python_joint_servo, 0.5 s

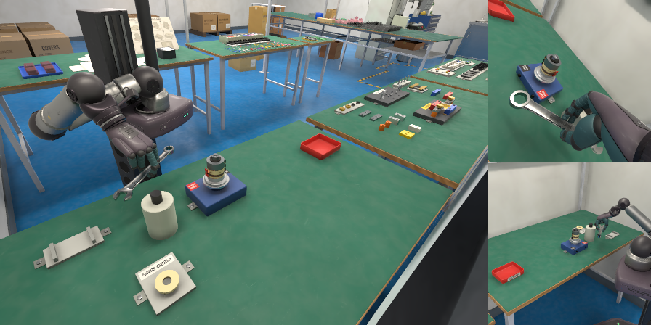R joints 112 103 119 113 -88 82 -5, 349 -315 126, 3 1 -100, 100 4 3, 15, tips 14 28 125, 24 57 125, 7 59 126, -10 43 56, -22 42 51. Torso joints 612. Base. Camera 810 -679 542, -35 74 -58, 89 46 4
arm.servo_j([1.962, 1.799, 2.071, 1.966, -1.538, 1.439, -0.085])
arm.gripper.move(0.015)
arm.move_thumb(0.014, 0.028, 0.125)
arm.move_index(0.024, 0.057, 0.125)
arm.move_middle(0.007, 0.059, 0.126)
arm.move_ring(-0.010, 0.043, 0.056)
arm.move_little(-0.022, 0.042, 0.051)
torso.move(0.612)
base.move(0.000, 0.000, 0.000)

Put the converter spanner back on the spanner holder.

arm.servo_j([1.958, 1.925, 2.159, 1.710, -1.756, 1.522, -0.202])
arm.gripper.move(0.000)
arm.move_thumb(0.017, 0.044, 0.121)
arm.move_index(0.022, 0.048, 0.122)
arm.move_middle(0.006, 0.054, 0.123)
